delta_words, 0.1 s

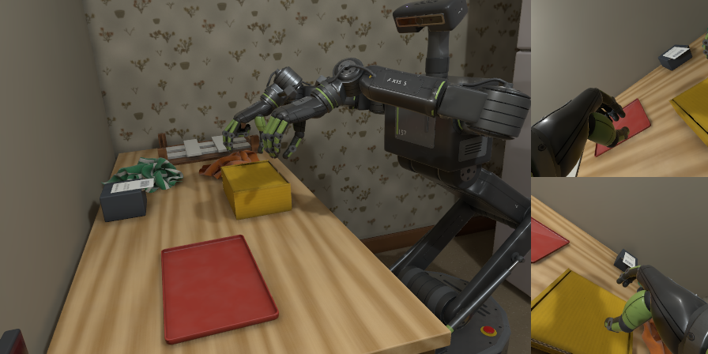R -81 304 1117, -19 97 -12, -95 -21 -22, 71, tips 15 4 124, 24 89 125, 6 91 125, -10 40 66, -22 39 60. L 10 255 882, -34 94 -8, 91 35 23, 18, tips 15 -29 124, 21 -62 125, 4 -63 125, -13 -63 122, -28 -65 110. Base. Camera 456, -3 33 94, 100 8 0

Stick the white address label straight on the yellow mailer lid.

R left 52 up 3 away 4 tipnear 1 tipleft 9 close 22t500513500i500488500m500488500r500499500l500500500 L right 0 close 6t500496500i500501500m501503500r500502500l500503500 B500500500
